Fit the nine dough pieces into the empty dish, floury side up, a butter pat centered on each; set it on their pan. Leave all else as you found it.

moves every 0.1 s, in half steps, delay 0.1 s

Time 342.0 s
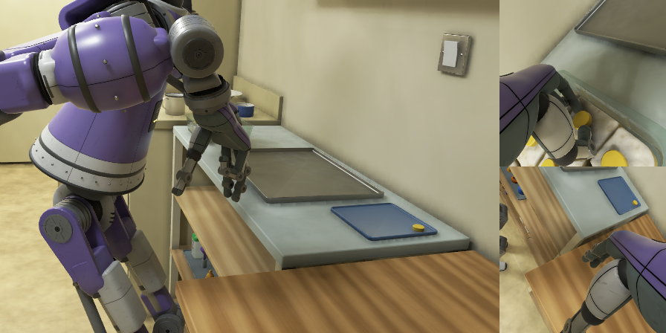C517 R489567434483597480563526573096t515488623i523606624m506606625r490540566e414532416 L484604687500600500400500502010t517471607i518437608m507456565r489458557e412523645

hold
hold
Li501503498
Lt500499500i500501500
L500498500t500501500i500499500
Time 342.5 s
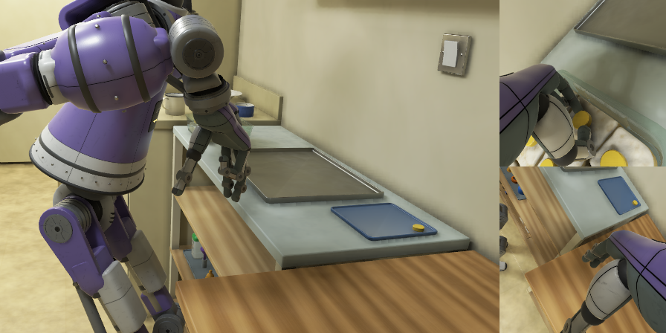C517 R489567434483597480563526573096t515488623i523606624m506606625r490540566e414532416 L484604687500600500400500502010t517471607i518437608m507456565r489458557e412523645

Lt500502500i500498500
Lt500503500i500498500
Lt500503500i500497500
Lt500506501i499493500m500500502r500501502
Lt500504500i499494500m500501506r500501505
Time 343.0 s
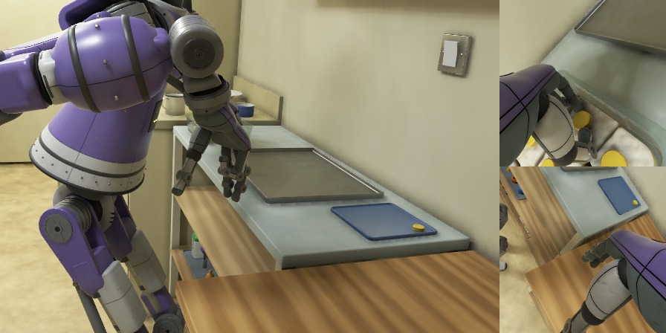C517 R489567434483597480563526573096t515488623i523606624m506606625r490540566e414532416 L484604687500600500400500502015t517474607i518433608m507456565r489458557e412523645

Lm500501507r501501506
Lt500501499m500500506r501501505
Lm500500504r500500504
Lr500500502
hold
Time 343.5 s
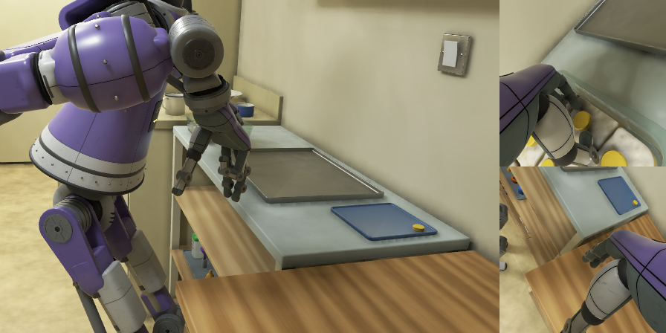C517 R489567434483597480563526573096t515488623i523606624m506606625r490540566e414532416 L484604687500600500400500502021t517478606i517428608m507457573r490460565e412523645

L500498500
L500486500r500500501
L500460500
L508440491
L531432465496496500500
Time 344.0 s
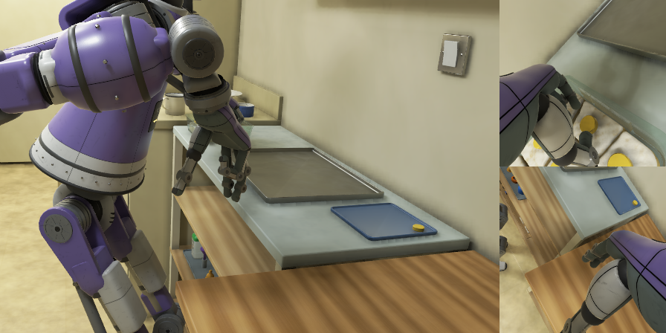C517 R489567434483597480563526573096t515488623i523606624m506606625r490540566e414532416 L484596687500600500400500502021t517479606i517428608m507457574r490460566e410519645

L554442437491492499500
L571470417488490500500
L584490403488488500500
L586500400488488500500
L580500406487488499500e586430531
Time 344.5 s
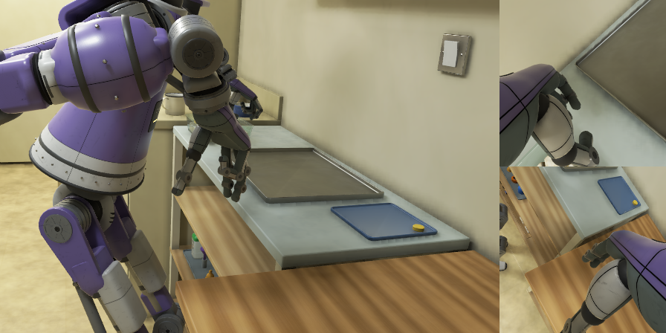C517 R489567434483596480563526573096t515488623i523606624m506606625r490540566e414532416 L504588664500600491400499493021t517479606i517428608m507457574r490460566e419502649

L566500421488490497500e583442524
L553502431489492498500e570462516
L546502439491494499500e546494513
L556502426489492498500e526538518
L570500414489488498500e523570523
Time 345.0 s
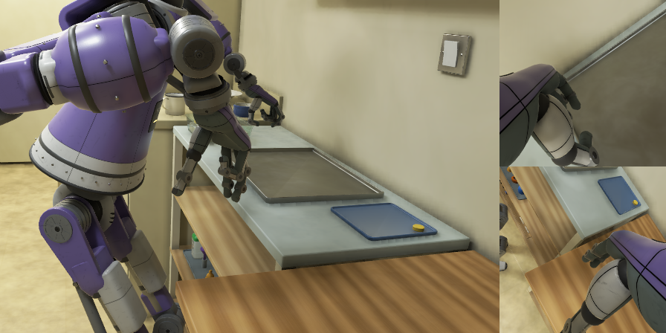C517 R489567434483596480563526573096t515488623i523606624m506606625r490540566e414532416 L518588646502598483401499487021t517479606i517428608m507457574r490460566e434493654

L578500405490486497500e539580524
L580498401490486497500e562572521
L581498397489486496500
L579500396488488497500
L578500393486488496500
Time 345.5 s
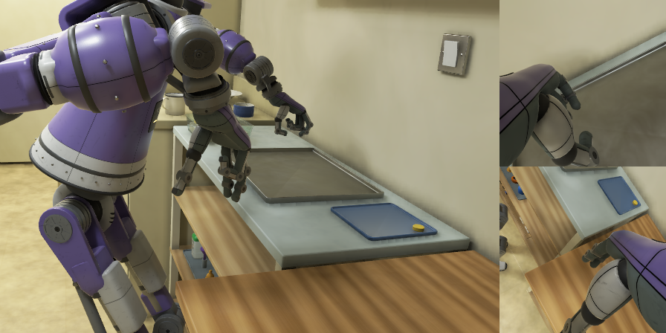C517 R489567434483597480563526573096t515488623i523606624m506606625r490540566e414532417 L541588615507596472403499474021t517479606i517428608m507457574r490460566e455514660

L575500395487486495500
L572500392487486495500
L574500388489488496500
L571502389489488496500e627524452
L571500386487486495500
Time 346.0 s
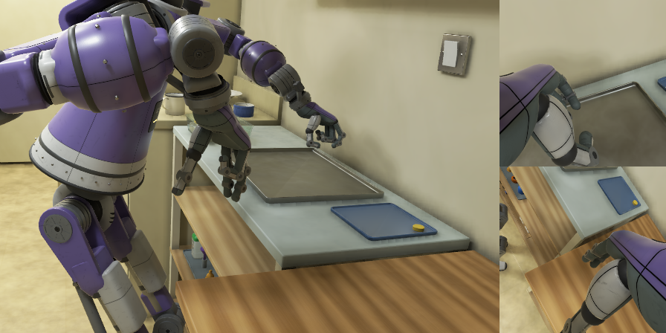C517 R489567434483596480563526573096t515488623i523606624m506606625r490540566e414532416 L561588586514592463407499463021t517479606i517428608m507457574r490460566e488522653

L570500388488486493500
L565502388490488494500
L566500386488488493500e595528412
L565502385488486493500e585526404
L565500385488486493500e575528398
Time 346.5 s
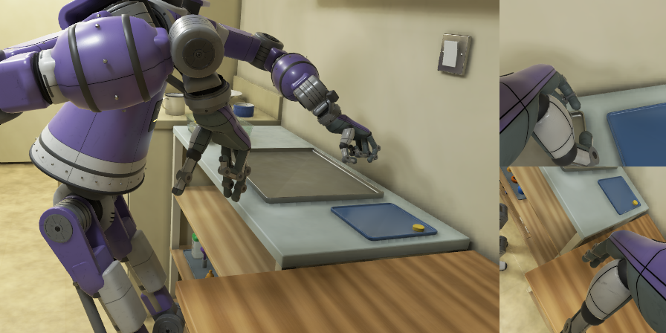C517 R489567434483596480563526573096t515488623i523606624m506606625r490540566e414532416 L581588554525586455412500452021t517479606i517428608m507457574r490460566e515530630

L562502385490488494500e563528395
L560504384490488494500e554528388
L560506384489488491500e543528381
L556528396492488493500e528534384
L547560409495490497500e515544383
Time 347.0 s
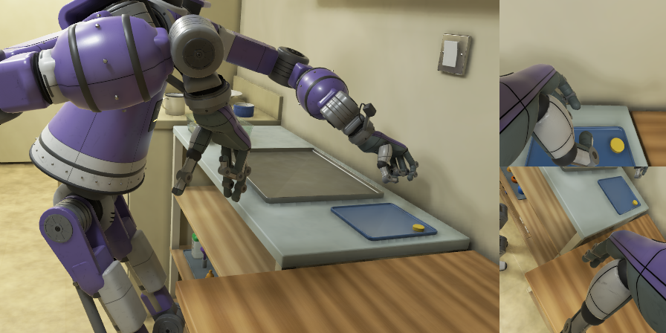C517 R489567434483596480563526573096t515488623i523606624m506606625r490540566e414532416 L596589526534580450418500443021t517479606i517428608m507457574r490460566e527536606

L536574433497492498500e501544401
L523562458499494497500
L513540478
L506518494
hold
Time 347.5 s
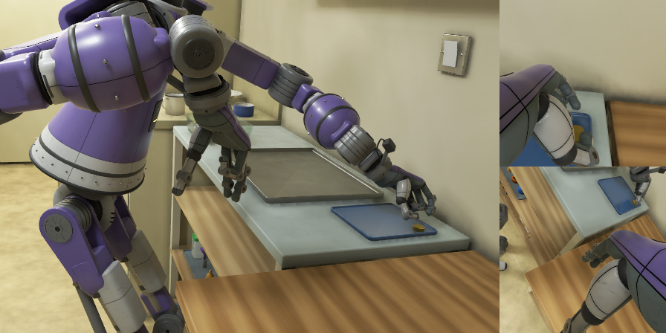C517 R489567434483596480563526573096t515488623i523606624m506606625r490540566e414532416 L603603512538579451421500439021t517479606i517428608m507457574r490460566e528545582

hold
L499502502
L500510500500494500500
L500518500500486500500
L500524500500486500500
L499526502500488500500
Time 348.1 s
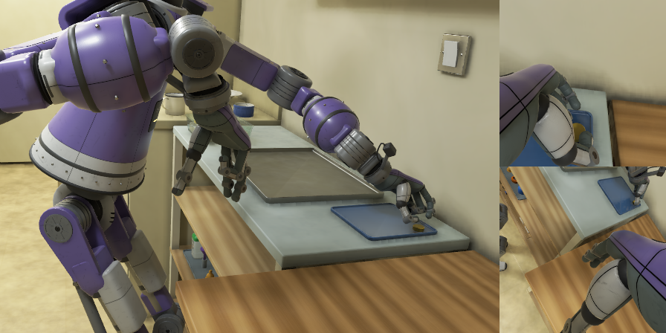C517 R489567434483597480563526573096t515488623i523606624m506606625r490540566e414532417 L603606512540579453424500435021t517479606i517428608m507457574r490460566e528547580

L499526502
L498524499
L500516500
hold
hold
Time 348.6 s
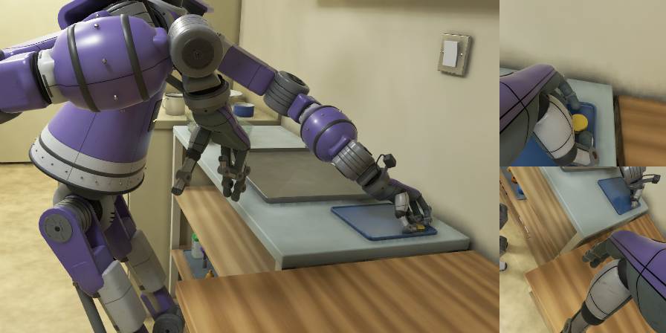C517 R489567434483597480563526573096t515488623i523606624m506606625r490540566e414532417 L603610513543579456427501431021t517479606i517428608m507457574r490460566e526550576

L498502503508500510500
L495498504516500519500
L499498502516500516500
L498502499510500511500
L500504500506500506500
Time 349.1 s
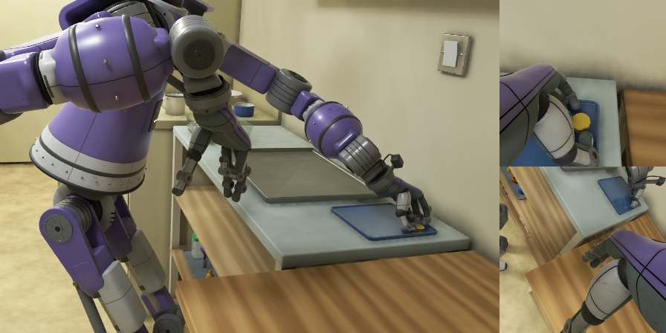C517 R489567434483596480563526573096t515488623i523606624m506606625r490540566e414532416 L602611514534587465428500431021t517479606i517428608m507457574r490460566e527547572

L500506500
Le502496497
hold
Li499500500
Lt499500500
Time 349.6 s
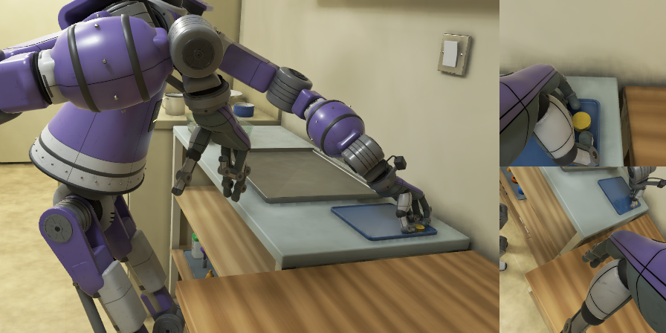C517 R489567434483597480563526573096t515488623i523606624m506606625r490540566e414532416 L602611514532588466427500431021t517479606i517428607m507457574r490460566e527546571

Lt500497500i500503500
Lt500495500i500505500
hold
Li501505500
Lt500498500i501505500
hold
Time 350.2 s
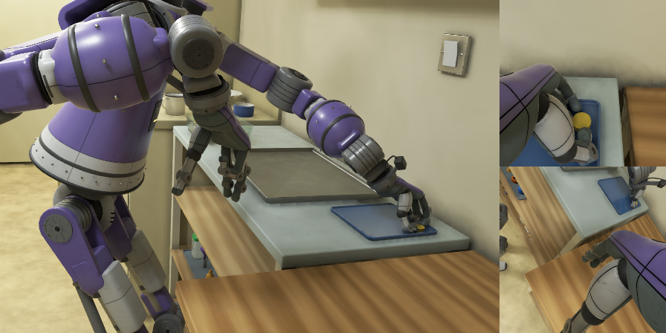C517 R489567434483597480563526573096t515488623i523606624m506606625r490540566e414532416 L602611514533588466428501431013t517473606i518434607m507457574r490460566e527546571

Lt500498501i500504501
Lt500498501i500504501
L500502500t500500501i499500500
L500502500t499500499i500502499r500500499
L500498500t500498498i501503498m500500497r500500497
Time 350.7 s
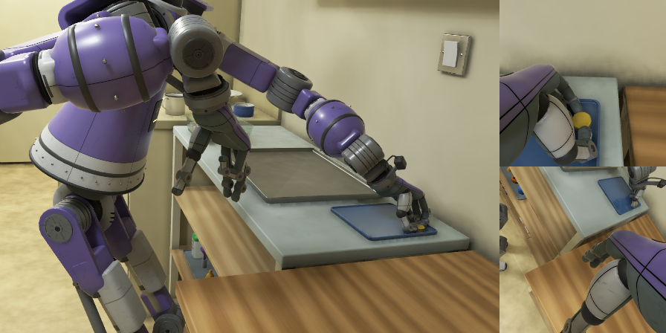C517 R489567434483597480563526573096t515488623i523606624m506606625r490540566e414532416 L602611514532588466427500431010t518472606i518436608m507457574r490460566e527546571

L500494500
L500488500t500498499m500500497r500500497
L500482500i500503499m500500497r500500497
L500474500t500499500
L502472501m500499498r500499498
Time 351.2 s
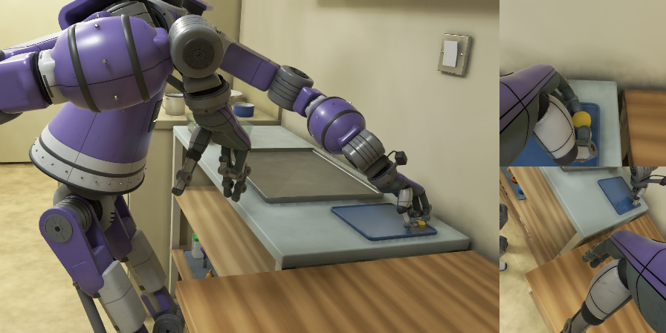C517 R489567434483597480563526573096t515488623i523606624m506606625r490540566e414532416 L602607514532588466428500431010t518472606i518436608m507457569r490460561e528545573

L500480500
hold
hold
hold
L500472500
L498442503e514468520
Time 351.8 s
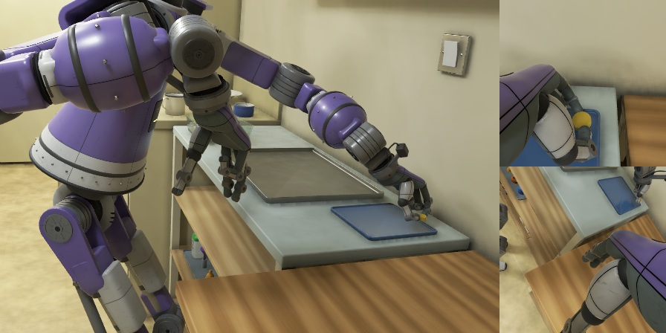C517 R489567434483597480563526573096t515488623i523606624m506606625r490540566e414532416 L602604514532588466428500431010t518472607i518436608m507456568r490459560e529543574

L489422526500498500500e518458548
L477426554500496500500e513462575
L463452585500494500500
L452484607499494502500t499498499
L447500620501492503500i501504498m500500499e475498620
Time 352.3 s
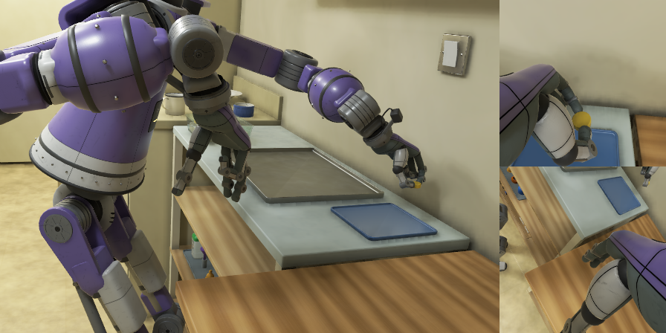C517 R489567434483597480563526573096t515488623i523606624m506606625r490540566e414532417 L596588527534588467430500429010t518472607i518436608m507456568r490459560e530536596

L446502621502492501500t500497498r500500499e468492616
L445502619500492500500t500497498i501505498m500500498r500499498e459492611
L442504619499492502500m500500498e448492609
L444502616501492503500r500499498e439488601
L442502617502492501500m500500499e431486599
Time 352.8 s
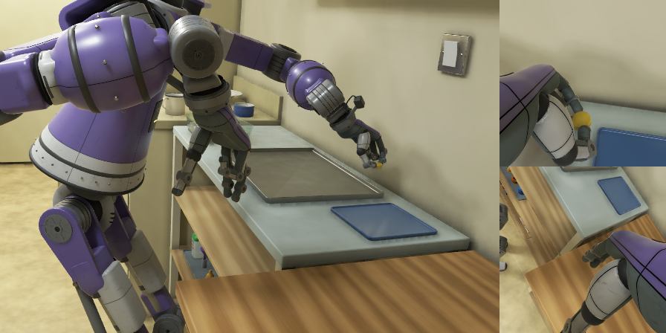C517 R489567434483597480563526573096t515488623i523606624m506606625r490540566e414532417 L581588559536588469435500424010t517471606i518436608m507456566r490458558e518533626

L440502616500492500500e423482594
L439504617501492503500e413478590
L441500614501494503500e409472578
L439502613500492500500i501504498
L436502613500492500500t500499499
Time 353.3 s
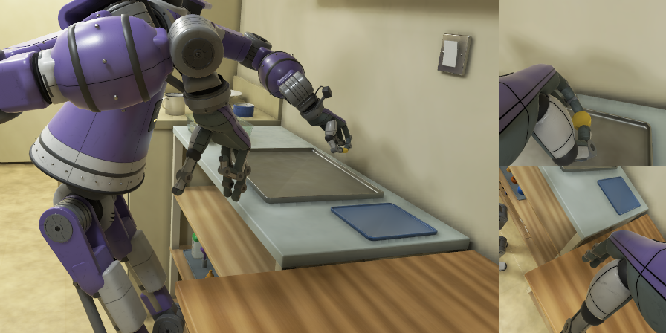C517 R489567434483597480563526573096t515488623i523606624m506606625r490540566e414532417 L567588587537588472440500420010t517471606i518436608m507456565r490457557e500528645

L436500611500492500500i500504499m500500501r500501501
L434500610500492500500
L431500610500492500500r500501502
L431500608501494503500m500500501
L431500608502494501500m500500502
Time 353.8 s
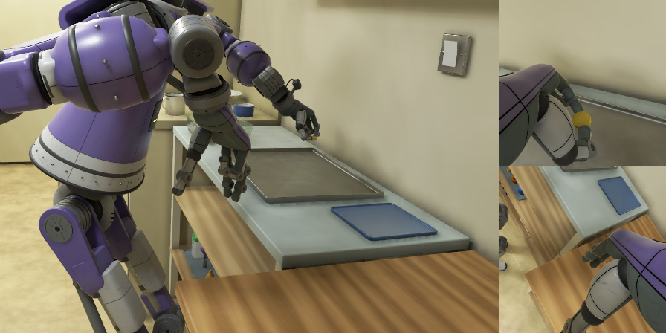C517 R489567434483597480563526573096t515488623i523606624m506606625r490540566e414532417 L548588621540588475447500415010t518471606i518436608m507456566r490458559e462515660

L430500609500492500500r500500501e387452497
L430500605500492500500
L429500607500492500500
L424502606500492500500
L427500603500492500500
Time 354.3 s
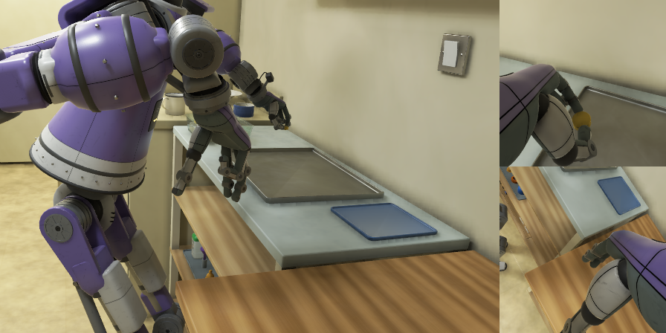C517 R489567434483597480563526573096t515488623i523606624m506606625r490540566e414532417 L528588650541588478453500412010t518471606i518436608m507456568r490458560e435503656

L425500605500492500500
L425500605500492500500
L425502605500492500500
L427510598500492500500i501504498
L432518590502494501500t500498499m500500499r500500499
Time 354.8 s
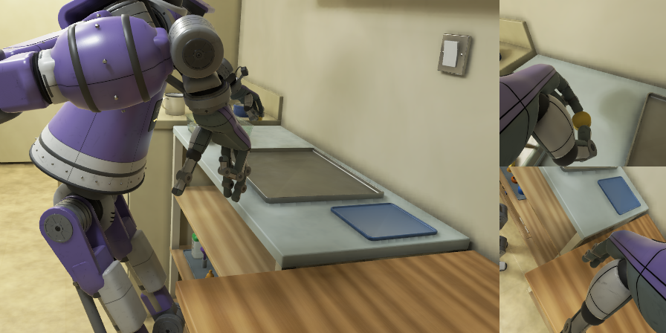C517 R489567434483597480563526573096t515488623i523606624m506606625r490540566e414532417 L508589679543588481459500409010t518471606i518436608m507456568r490458560e422498650

L446520570502496501500m500500498
L463520550500496500500i501505498r500499498
L483512525m500500498
Lt499498498i500504498
hold
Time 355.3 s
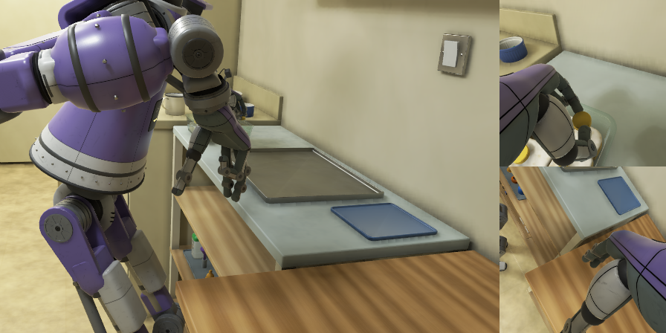C517 R489567434483597480563526573096t515488623i523606624m506606625r490540566e414532417 L497593693544588482462500408010t518471607i518437608m507456565r490458558e420501650

Lt499499499i500503499m500500501r500501501
L500504500m500500502
L503518499r500501502
L503534499t500499499m500500502
L501540498
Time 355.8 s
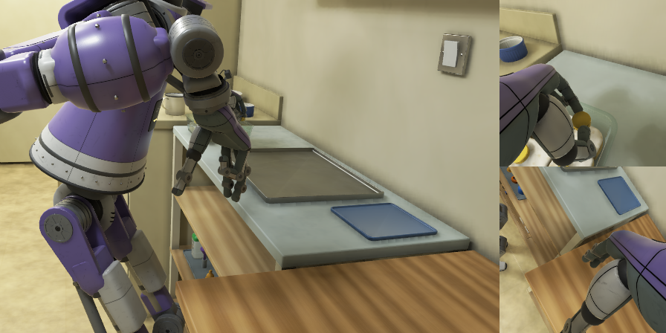C517 R489567434483597480563526573096t515488623i523606624m506606625r490540566e414532416 L498595692543588482462500408010t517471606i518436608m507456567r490459560e420505650

L500538500
L500530500
L500520500
L500512500
hold
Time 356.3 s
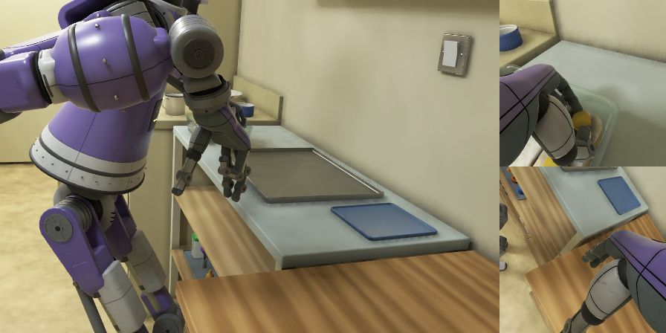C517 R489567434483597480563526573096t515488623i523606624m506606625r490540566e414532416 L497603692544588482462500407010t517471606i518436608m507456568r490459560e419512651

hold
R519502523501498498500t500503501i500494501m500497500 Li501503499
R538504549504494498500t500508501i500489501m500492500 L500500500t500499500i500501500
R558508574505492496500t500512501i500486501m500488500e562472470 Lt500501500i500499500
R570508589506490494500t500512500i501488500m500488500e583462466 L502498501t500502500i500498500
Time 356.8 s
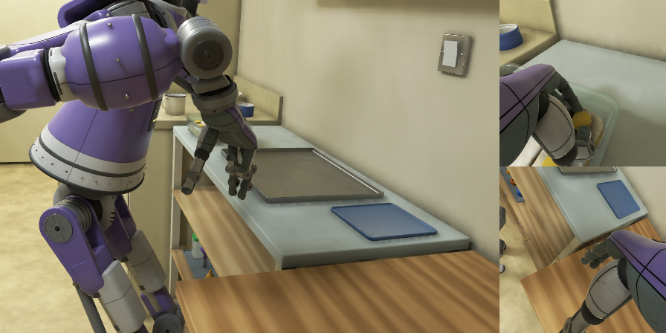C517 R495568441485597481561524575090t515493624i523596625m506601625r490540566e422528412 L497604692544588482462500407010t517471606i518436609m507456568r490459560e420512651

R577508597508490495500t500511500i501489500m500488500e606448468 L502496501t500503500i500498500
R578508603509490493500t500512500i500489500m500488500 L502492501t500503500i500497500
R579510606509488493500t500514500i500488500m500488500 L501470498t499504500i499496500
R578512607510488492500t500512500i500488500m500488500 L501442498500502500500i499496500
R576512606510488492500t500511500i500488500m500488500 L506418494502510501500
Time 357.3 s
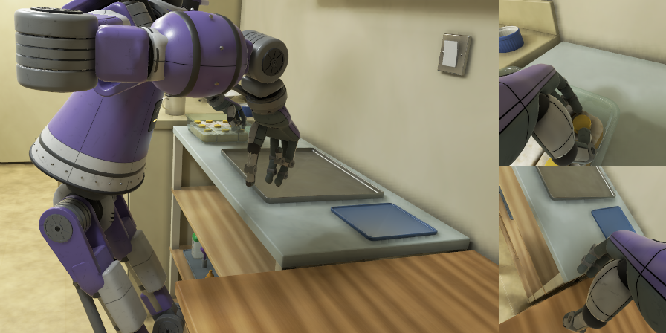C517 R513570465490598485555518582056t515511624i524580626m506583625r490540566e448514407 L498600692544588482462500407015t517475606i517433608m507456568r490459560e419509650

R572510609511488493500t500509500i500494500m500488500 L512410488503520502500t501499500m500500503r500501503
R571510611511488493500t500509500i500494500m500495500e628462547 L520438479506534506500m500501505r500501504
R569512611511488493500t500503500m500495500e621470559 L526476472509544505500i500500499r500501504
R565512616511486493500t500503500 L528494468510550503500m499500503r500500503
R559512619511486493500t500503499i500497499m500497499 L528498468510550503500
